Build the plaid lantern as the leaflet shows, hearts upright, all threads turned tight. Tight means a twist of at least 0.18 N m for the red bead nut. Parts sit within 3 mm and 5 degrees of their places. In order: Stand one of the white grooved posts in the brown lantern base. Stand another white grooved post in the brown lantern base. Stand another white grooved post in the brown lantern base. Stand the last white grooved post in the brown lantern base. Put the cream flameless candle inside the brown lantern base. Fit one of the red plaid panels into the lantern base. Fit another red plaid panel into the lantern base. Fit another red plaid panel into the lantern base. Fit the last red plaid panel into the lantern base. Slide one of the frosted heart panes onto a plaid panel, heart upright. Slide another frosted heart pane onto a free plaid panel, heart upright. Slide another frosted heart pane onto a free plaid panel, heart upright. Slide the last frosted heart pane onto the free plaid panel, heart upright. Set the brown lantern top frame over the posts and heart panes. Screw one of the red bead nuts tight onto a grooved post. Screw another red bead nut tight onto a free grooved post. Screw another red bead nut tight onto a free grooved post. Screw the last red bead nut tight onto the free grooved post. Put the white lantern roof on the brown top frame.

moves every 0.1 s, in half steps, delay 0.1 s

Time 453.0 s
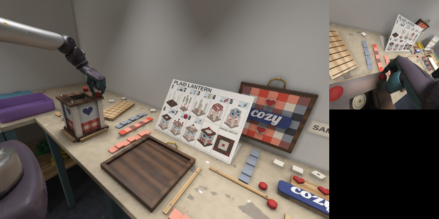C524 R421562432490600500599510510008t513531624i516563625m507545563r490543556l478542551e360490348

hold
hold
hold
R499498496498516501500t513541478e495518515
R499498496499530503500
R499498496499532503500
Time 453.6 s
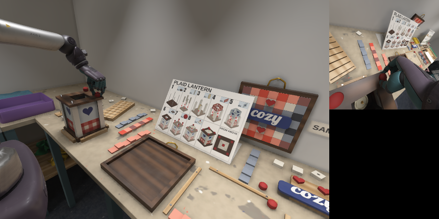C524 R421562432490600500599510502008t512531623i516563625m507545563r490543556l478542551e360491350

hold
hold
Rt514541478
hold
hold
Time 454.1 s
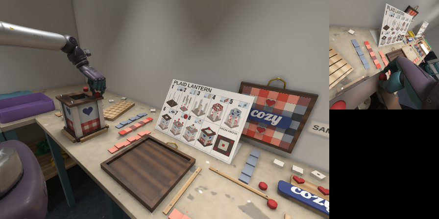C524 R421562432490599502599510489008t512531623i516563625m507545563r490543556l478542551e359494352

R499498496500514500500
R498498497500526500500
R498498497500526500500
Rt515541477i509459477
hold
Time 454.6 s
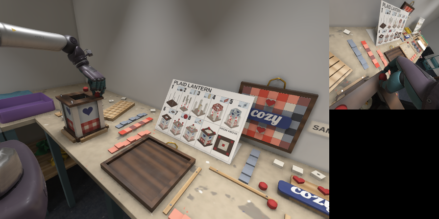C524 R421562432491600503597510479008t513531624i516563625m507545563r490543556l478542551e359496354

hold
R497500495t494522488i506473482
Rt490508498i502488493
Rt492504501i502492497
Rt492491506i499505504m500499503r499499502l501498502
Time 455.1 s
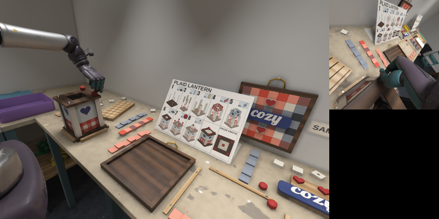C524 R421562432490599503597510477000t530559612i520537614m507545563r490543556l478542551e359496355

Rt487473511i496524508m499500506r500499505l501497504
Rt486467511i496534509m500498508r500498505l501498507
Rt487468509i496536508m500499508l500499506
Rt489474506i496528506m500500505r500500502
Rt496488501i497517502m500500502r500500502
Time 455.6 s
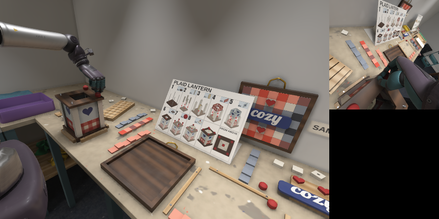C524 R421561432490599503597510477006t520532623i517562624m507543572r490541561l479539557e360496355

Rm500500501r500500502l501500501
Rt497495500i497511500r500500502
Rt497496501r500500502
Rt497496501
R502500492t497495501i497508500r500499501
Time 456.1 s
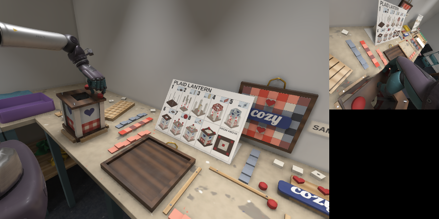C524 R420562432490599503597511477021t516522624i516573625m507543574r490541565l479539559e360496354

R502496492r500499501
R503486491
R503476491t498496500
R503464491i497505500
R502464492t501502500i497503500
R503474493t502503500i497501500
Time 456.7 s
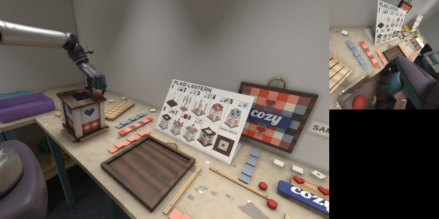C524 R420559432490599503597511477028t513517624i515578625m507543574r490540566l479539559e360495354

Ri500496500
Ri502494500
hold
R501498497i501497500
Ri500498500
